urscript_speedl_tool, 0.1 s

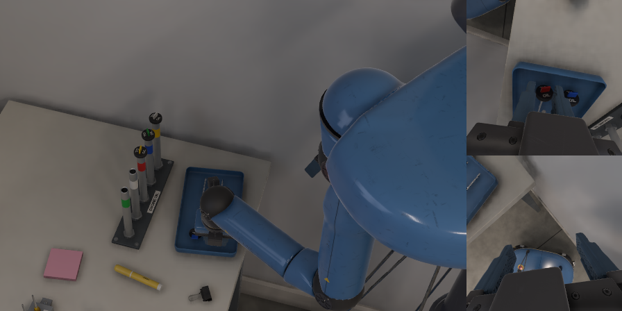R 291 1462 1179, -25 94 24, 69 0 72, 94. L 32 1557 1006, 1 97 24, -100 -1 8, 28. Camera 1604, 4 78 63, 100 -5 0

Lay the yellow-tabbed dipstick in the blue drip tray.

speedl(in_tool([0.000, 0.000, 0.000, 0.00, 0.00, 0.00]), a=5) # right
rq_move(0) # right
speedl(in_tool([-0.057, 0.060, -0.147, -0.46, 0.05, 0.79]), a=5) # left
rq_move(180) # left
